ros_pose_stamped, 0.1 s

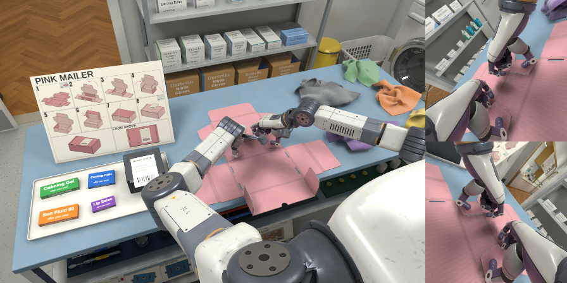R 648 -120 15, 4 3 -100, 82 57 5, 29, tips 16 17 107, 16 77 108, 6 43 74, -10 40 66, -21 39 60. L 648 -13 15, 4 -3 -100, -82 58 -5, 28, tips 16 -17 107, 16 -76 107, 6 -44 74, -10 -41 66, -21 -39 60. Base. Camera -1 325 833, 64 -23 -74, -33 -94 1
right_pose: {position: {x: 0.6476, y: -0.1199, z: 0.0150}, orientation: {x: 0.463, y: 0.886, z: 0.024, w: 0.011}}
right_gripper: {position: 0.0286}
right_thumb: {thumb_x: 0.0160, thumb_y: 0.0166, thumb_z: 0.1067}
right_index: {index_x: 0.0162, index_y: 0.0769, index_z: 0.1079}
right_middle: {middle_x: 0.0061, middle_y: 0.0435, middle_z: 0.0744}
right_ring: {ring_x: -0.0096, ring_y: 0.0404, ring_z: 0.0661}
right_little: {little_x: -0.0212, little_y: 0.0394, little_z: 0.0597}
left_pose: {position: {x: 0.6481, y: -0.0127, z: 0.0151}, orientation: {x: -0.459, y: 0.888, z: -0.022, w: 0.013}}
left_gripper: {position: 0.0281}
left_thumb: {thumb_x: 0.0163, thumb_y: -0.0168, thumb_z: 0.1066}
left_index: {index_x: 0.0162, index_y: -0.0763, index_z: 0.1072}
left_middle: {middle_x: 0.0061, middle_y: -0.0436, middle_z: 0.0740}
left_ring: {ring_x: -0.0098, ring_y: -0.0405, ring_z: 0.0658}
left_little: {little_x: -0.0213, little_y: -0.0394, little_z: 0.0598}
base: {forward: 0.0000, left: 0.0000, turn_left: 0.000}

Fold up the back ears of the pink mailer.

right_pose: {position: {x: 0.6452, y: -0.1498, z: 0.0630}, orientation: {x: 0.459, y: 0.888, z: 0.024, w: 0.011}}
right_thumb: {thumb_x: 0.0158, thumb_y: 0.0161, thumb_z: 0.1064}
right_index: {index_x: 0.0158, index_y: 0.0766, index_z: 0.1073}
right_middle: {middle_x: 0.0061, middle_y: 0.0435, middle_z: 0.0742}
right_ring: {ring_x: -0.0096, ring_y: 0.0402, ring_z: 0.0654}
right_little: {little_x: -0.0210, little_y: 0.0394, little_z: 0.0597}
left_pose: {position: {x: 0.6461, y: 0.0168, z: 0.0622}, orientation: {x: -0.455, y: 0.890, z: -0.022, w: 0.013}}
left_gripper: {position: 0.0283}
left_thumb: {thumb_x: 0.0164, thumb_y: -0.0161, thumb_z: 0.1061}
left_index: {index_x: 0.0162, index_y: -0.0762, index_z: 0.1070}
left_middle: {middle_x: 0.0061, middle_y: -0.0436, middle_z: 0.0741}
left_ring: {ring_x: -0.0098, ring_y: -0.0406, ring_z: 0.0659}
left_little: {little_x: -0.0211, little_y: -0.0394, little_z: 0.0598}
base: {forward: 0.0000, left: -0.0001, turn_left: 0.000}
